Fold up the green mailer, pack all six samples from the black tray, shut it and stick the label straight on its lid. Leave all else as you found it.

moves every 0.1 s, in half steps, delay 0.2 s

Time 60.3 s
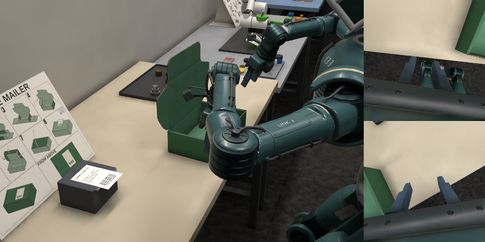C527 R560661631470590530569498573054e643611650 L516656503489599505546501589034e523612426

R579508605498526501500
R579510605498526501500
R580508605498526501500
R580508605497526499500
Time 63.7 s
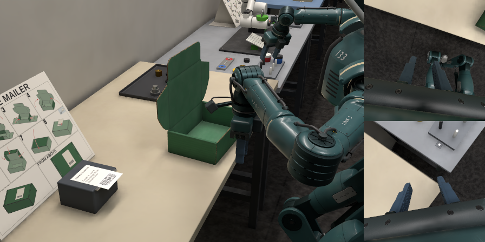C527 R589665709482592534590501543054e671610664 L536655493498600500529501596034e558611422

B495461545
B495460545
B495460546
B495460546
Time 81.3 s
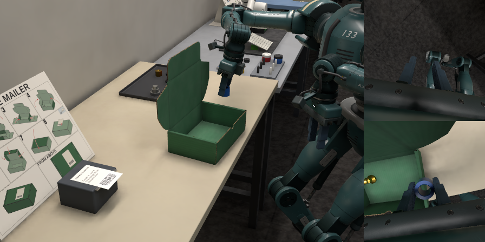C527 R532659601482598509543499591035e546611674 L587655509499600499472501596034e646611464

R462500375499502502500
R462500375499502502500
R461506379499502502500e521494373
R466540399498502501500e525508395
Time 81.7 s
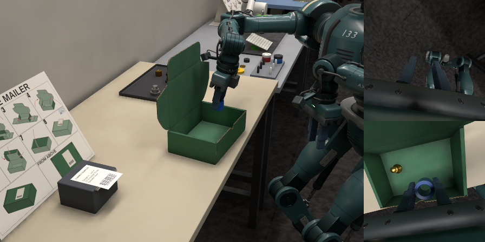C527 R524660574482598510545499589035e543611647 L587655509499600499472501596034e646611464

R475578425498502501500
R484608462
R491614487
R494592500
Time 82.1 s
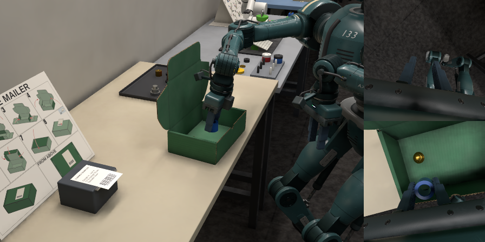C527 R519670555482598510547499588035e548613623 L587655509499600499472501596034e646611464

R495558503
R498526501
R499510502500500500510
hold
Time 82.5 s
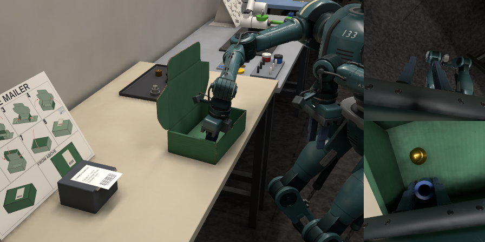C527 R518687554482598510546500589035e550623621 L587655509499600499472501596034e646611464

hold
hold
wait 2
R500446500e493468509
R501394502e488440513
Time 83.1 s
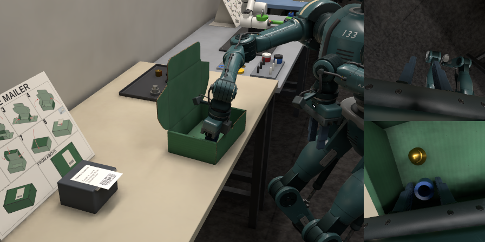C527 R518688555482598510546500589045e550624621 L587655509499600499472501596034e646611464

R504372514e485434523
R510386532500500500503e483444539
R518422567501498502500e476464576
R529464604503496503500e473484611
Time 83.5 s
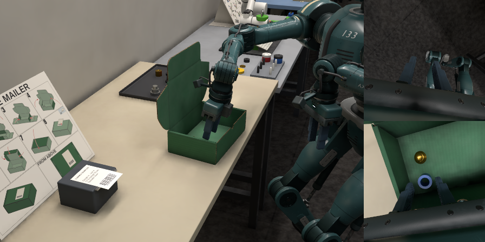C527 R519667556481598509546500589045e547612626 L587655509499600499472501596034e646611464

R534492624503496503500e478498629
R535498628501496502500e489502628
R535502626501496502500e500504625
R536504624504498501503e512500622
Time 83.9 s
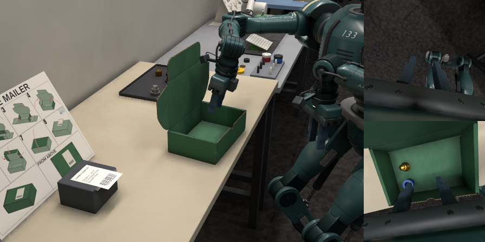C527 R524659574479597510544501590048e543609644 L587655509499600499472501596034e646611464

R535504626504498501500
R535504628504496501500
R533502626503496503500
R531504625503498503503
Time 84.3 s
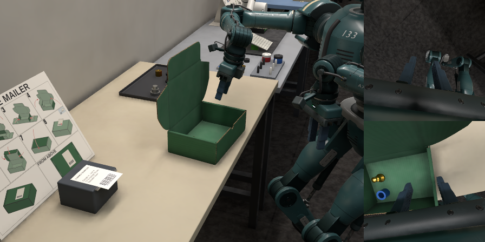C527 R531659601476597510542501591051e545610670 L587656509499600499472501596034e646612464

R518504628501496502500
R499504629501496502500e589496619
R472506623503496503500
R445506613503496503500
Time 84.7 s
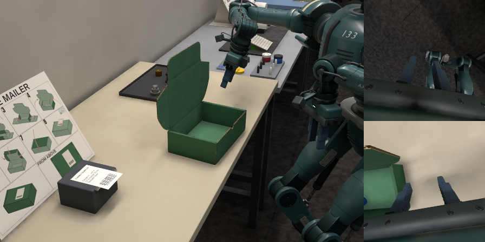C527 R537659627473596510539501592054e557611697 L587655509499600499472501596034e646612464

R425506606503496503500
R413506596503498505500
R409506593503498505500
R408506592503496505500
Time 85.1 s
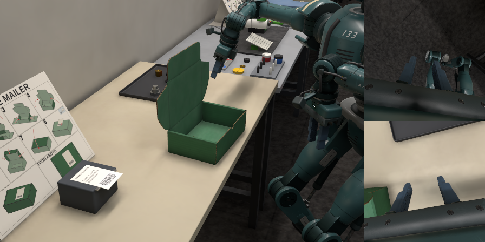C527 R527660652471595510536501593054e574611714 L587655509499600499472501596034e646611464

R408504592503496505500
R408504592503496505500
R408506592503498505500
R408506591503498505500e482498491
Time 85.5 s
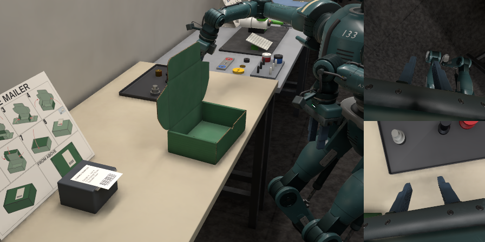C527 R508662671468594511534500594054e579612717 L587655509499600499472501596034e646611464

R406506592502496507500e475498485
R412504585e471500479
R443504555
R479500517
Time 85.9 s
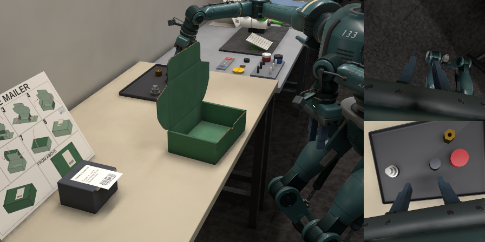C527 R487663694465593511531500595054e575612714 L587655509499600499472501596034e646611464

hold
hold
hold
hold
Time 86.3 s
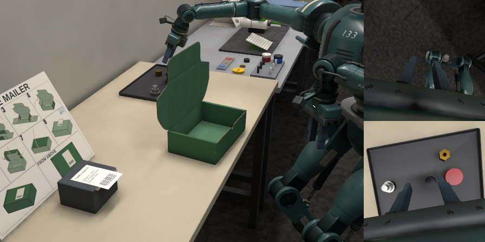C527 R482664698465593511531500595054e573612713 L587655509499600499472501596034e646611464

R497508503501476502500
R496518507501450502500
R497524510502440501500
R496522507502440501500
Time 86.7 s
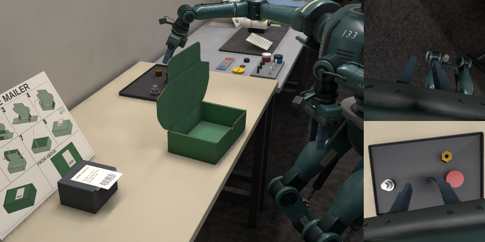C527 R482665698463593508520500598054e574612714 L587655509499600499472501596034e646611464

R498522508502440501500
R498526508500444500500
R498556506500460500500
R497582503501480502494
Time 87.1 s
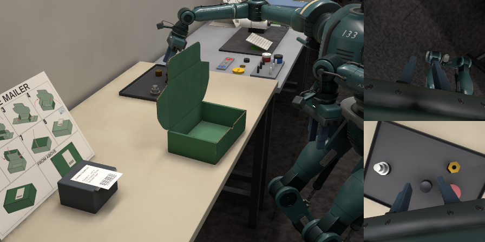C527 R481670700464593491476500597054e575614715 L587655509499600499472501596034e646611464

R499578504502492501500
R499550502500498500460
R500524500500500500461
hold
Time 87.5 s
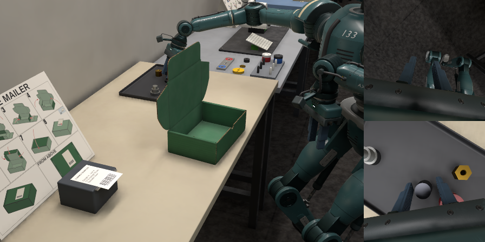C527 R481685701466593486462500593039e573618713 L587655509499600499472501596034e646611464

R500502500
hold
hold
R500450500e509478507
R502396501
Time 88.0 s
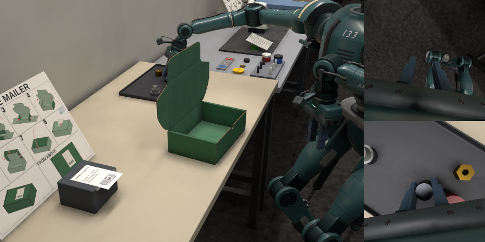C527 R481686701465593486462500593029e573619713 L588655509499600499472501596034e646611464

R502364499
R508370494
R523380477500504500500
R543396456500510500500
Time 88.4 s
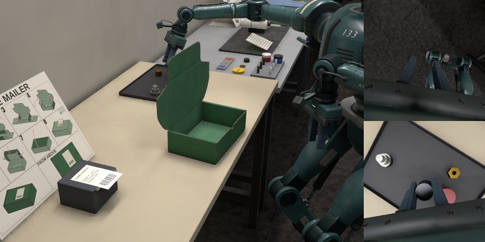C527 R481665701465593486462500593029e575614715 L588655509499600499472501596034e646611464

R563434430498518499500
R578470414498524499500
R587492406499524498500
R590500403499524498500
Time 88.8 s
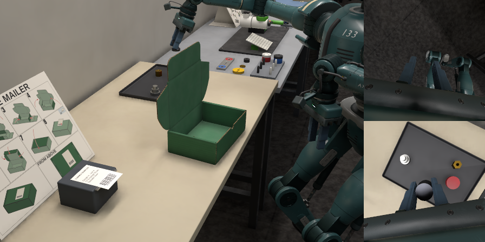C527 R491647690464593490472500596029e580610718 L587655509499600499472501596034e646611464

R588504402497524497500
R585504397497524497500
R580502394499526498500e471494484 Le498500499
R573504388499526498500e450488469
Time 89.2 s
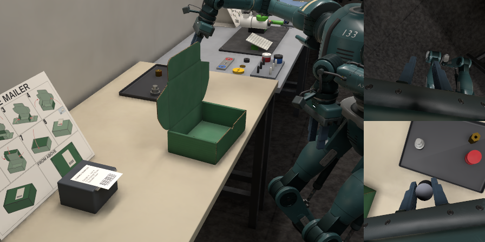C527 R509646670462593496489500599029e585610721 L587655509499600499472501596034e646611464

R563504385499526498500
R556504383499524498500
R547502378499524498500
R537502377499524498500
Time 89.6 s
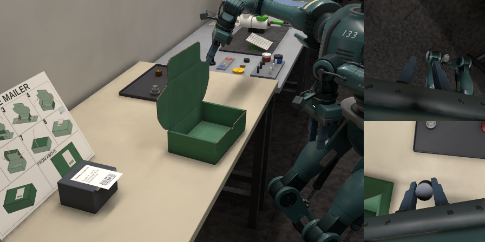C527 R525646644462593504511500599029e571607711 L587655509499600499472501596034e646612464

R519500372499526498500e404482375
R500500373499526498500e419480367
R481500376498526499500e438468364
R465508380500526500500e454472367
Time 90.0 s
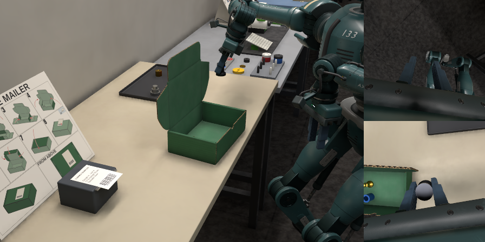C527 R529646621464593510527500596029e555605693 L587655509499600499472501596034e646612464

R459532395500524500500e468496383 Le502492501
R462564413498518499500
R473598447498510501500
R488620478
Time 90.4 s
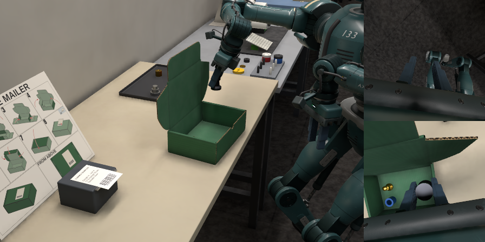C527 R522651597467593517544499590029e544601665 L587655509499600499472501596034e646611464

R495628495e498560491
R498624499e502568499
R498592501
R499556502
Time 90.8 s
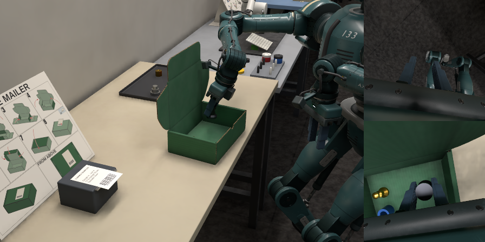C527 R520676592467593518546500589029e543612657 L587655509499600499472501596034e646611464

R499524502
R502508501500500500510
hold
hold
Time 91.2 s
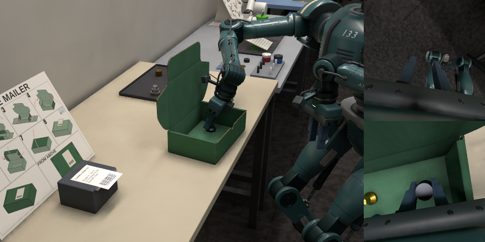C527 R520685592466592518546500589029e543620656 L588655509499600499472501596034e647611464

hold
hold
hold
R500448500
R501398502
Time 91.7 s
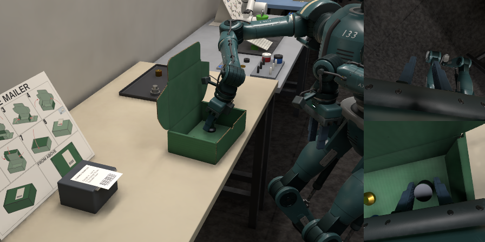C527 R520686592467593518546500589039e543621656 L587655509499600499472501596034e647611464

R507376512e497436518
R513390529501498498505
R529426560499494498500
R542464593499490496504
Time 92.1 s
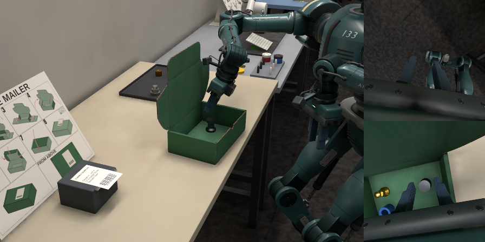C527 R521664595467593517546500589044e543610661 L587655509499600499472501596034e647611464

R552490612499490496500
R551498614500490494504
R547504615500488494500e560496625
R532506615500486494500
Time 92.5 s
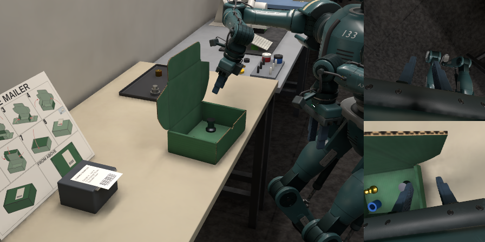C527 R530659613468594514540500592051e547608677 L587655509499600499472501596034e647611464

R496506611500486494500
R453506599500486494500
R418508579500488494500
R396508560499488496503
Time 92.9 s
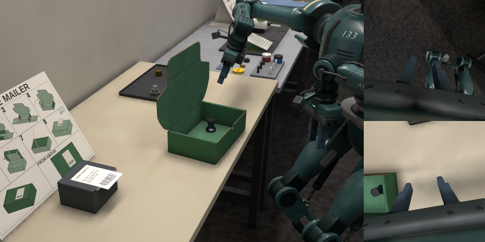C527 R530660639471595509529499596052e565609706 L587655509499600499472501596034e647611464

R386508549499488496500
R383508546499490498500
R382508544501490498500e476498475
R382508544501488498500e469496469
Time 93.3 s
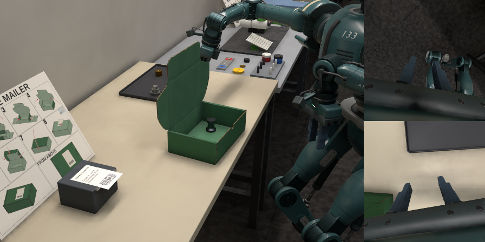C527 R511662649475597506522499598055e567610709 L587655509499600499472501596034e647611464

R381508546499488498500e465498461
R386508545499490498500
R393508541501490498500
R401506535501490498500
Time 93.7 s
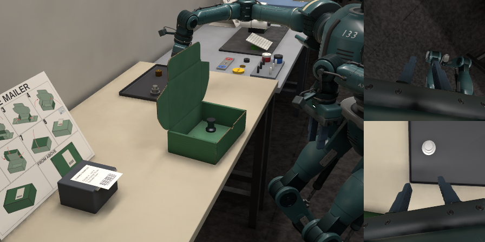C527 R484664660478598503513500599055e559610700 L587655509499600499472501596034e646611464

R424506526
R461504512500496500500
hold
R501498498501500502500
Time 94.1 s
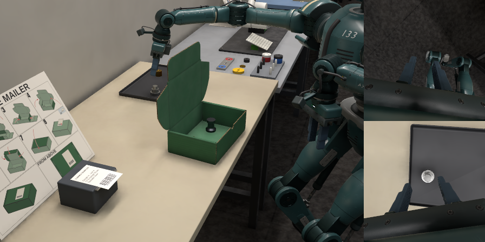C527 R469665666480598501508501600055e552611689 L587655509499600499472501596034e647611464

hold
hold
R499500498
R500522500
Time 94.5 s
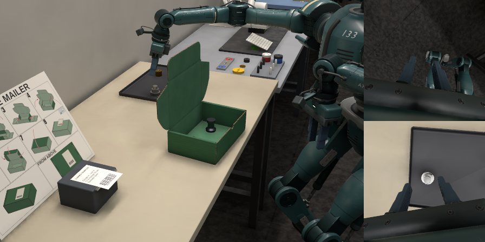C527 R469665666479598502508500600055e552611689 L587655509499600499472501596034e647611464

R503560503
R505586505
R504590507
R503572505500500500494e497522495
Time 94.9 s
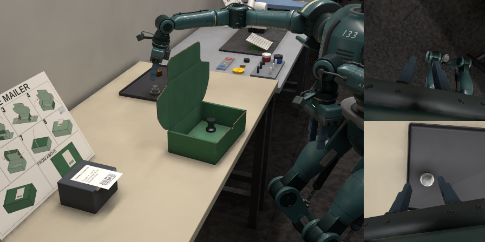C527 R469673666479598502508500600055e552614689 L587655509499600499472501596034e647611464

R501552502
R500528500
hold
hold
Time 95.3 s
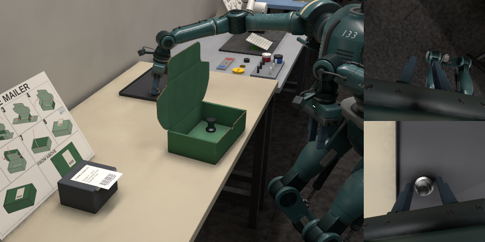C527 R470686667479598502508500600049e552619688 L587655509499600499472501596034e647611464

hold
R500500500500500500466
hold
hold
hold
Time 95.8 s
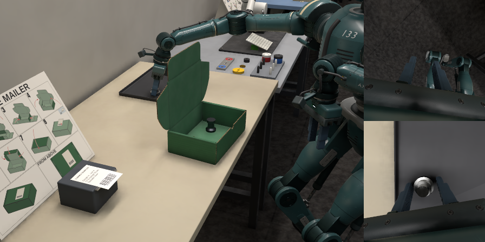C527 R470687667479598502508500600044e552620688 L587655509499600499472501596034e647611464

hold
hold
R500448500
R500396500
R504370499
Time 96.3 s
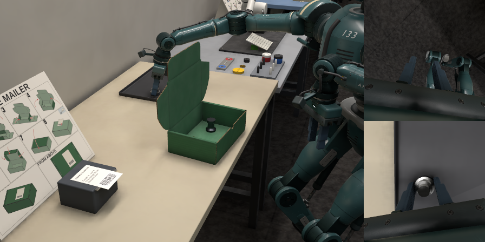C527 R470684667479598502508500600039e552619689 L587655509499600499472501596034e647611464

R516382494
R549422481500504500500
R583466463501508498500e535482551
R606492455499510498500e542492558
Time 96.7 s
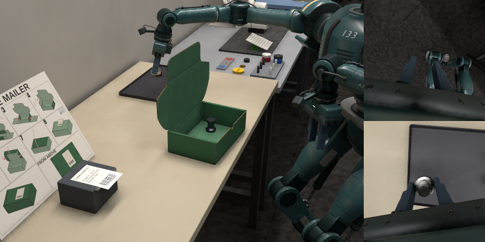C527 R474661665479598502509500600039e555610694 L587655509499600499472501596034e646611464

R615498451499512498500e542496551
R620502451499512498500e539500544
R620504449499512498500e532500534
R620504449499512498500e526502526
